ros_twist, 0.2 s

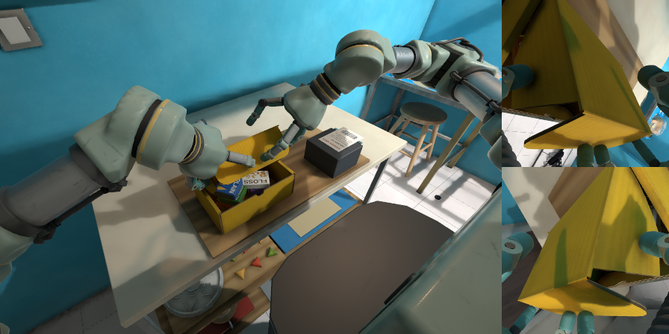R 461 -61 181, 39 54 -74, -82 -16 -55, 101, tips 0 -58 146, 51 29 146, -50 29 146. L 460 59 181, 40 -53 -75, 82 -15 55, 100, tips 0 58 146, 51 -29 147, -51 -29 146. Base. Camera 110 213 503, 62 -40 -67, -56 -83 -3

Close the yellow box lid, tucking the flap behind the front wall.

right_twist: {linear: {x: 0.001, y: -0.005, z: -0.019}, angular: {x: -0.09, y: 0.29, z: 0.07}}
right_gripper: {position: 0.099}
right_thumb: {thumb_x: 0.000, thumb_y: 0.000, thumb_z: 0.000}
right_index: {index_x: 0.000, index_y: 0.000, index_z: 0.000}
right_middle: {middle_x: 0.000, middle_y: 0.000, middle_z: 0.000}
left_twist: {linear: {x: 0.002, y: 0.006, z: -0.015}, angular: {x: 0.09, y: 0.25, z: -0.07}}
left_gripper: {position: 0.099}
left_thumb: {thumb_x: 0.000, thumb_y: 0.000, thumb_z: 0.000}
left_index: {index_x: -0.003, index_y: -0.005, index_z: -0.001}
left_middle: {middle_x: 0.001, middle_y: 0.002, middle_z: 0.005}
cmd_vel: {linear: {x: 0.000, y: 0.000}, angular: {z: 0.00}}
